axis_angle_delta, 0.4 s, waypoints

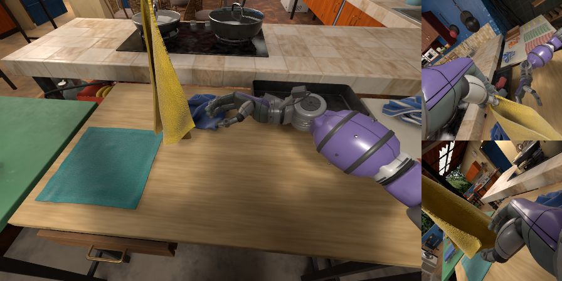R 526 -9 992, -39 90 -22, 92 40 0, 42, tips 15 18 124, 21 75 125, 4 76 125, -13 76 121. L 538 101 1252, 8 -23 -97, -30 92 -25, 0, tips 15 -41 126, 21 -54 127, 4 -51 127, -13 -47 122. Base. Head 0 49. Camera 166 0 1307, 66 0 -75, 0 -100 0

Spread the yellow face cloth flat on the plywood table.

right position: -0.2 0.9 0.0; rotation: -0.31 -0.49 -0.81 0.1; gripper: 3.8; thumb: 0.1 0.3 0.0; index: 0.0 -0.1 0.0; middle: 0.0 -0.1 0.0; ring: 0.0 -0.3 0.0
left position: 0.0 0.0 0.0; thumb: 0.3 -2.9 -1.1; index: -0.1 1.6 -0.6; middle: 0.1 1.0 -0.5
